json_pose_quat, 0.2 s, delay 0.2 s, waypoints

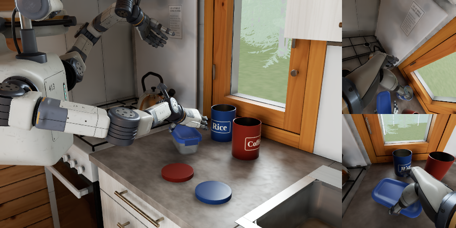R 451 308 87, -18 62 -76, 91 40 11, 96, tips 13 -16 120, 21 111 121, 4 111 122, -13 110 119, -28 111 97. L 376 427 413, 85 17 -51, 34 -90 27, 96, tips 15 12 123, 21 -106 124, 4 -106 125, -13 -107 122, -28 -104 102. Camera 507 -868 534, -9 94 -32, 100 9 -2
{"right": {"position": [0.451, 0.308, 0.087], "rotation": [0.256, -0.497, -0.797, -0.229], "gripper": 0.096, "thumb": [0.013, -0.016, 0.120], "index": [0.021, 0.111, 0.121], "middle": [0.004, 0.111, 0.122], "ring": [-0.013, 0.110, 0.119], "little": [-0.028, 0.111, 0.097]}, "left": {"position": [0.376, 0.427, 0.413], "rotation": [0.031, 0.839, 0.221, 0.496], "gripper": 0.096, "thumb": [0.015, 0.012, 0.123], "index": [0.021, -0.106, 0.124], "middle": [0.004, -0.106, 0.125], "ring": [-0.013, -0.107, 0.122], "little": [-0.028, -0.104, 0.102]}}

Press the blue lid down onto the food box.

{"right": {"position": [0.451, 0.308, 0.089], "rotation": [0.263, -0.498, -0.795, -0.226], "thumb": [0.015, -0.006, 0.124], "index": [0.021, 0.100, 0.125], "middle": [0.004, 0.101, 0.125], "ring": [-0.012, 0.101, 0.122], "little": [-0.027, 0.100, 0.104]}}
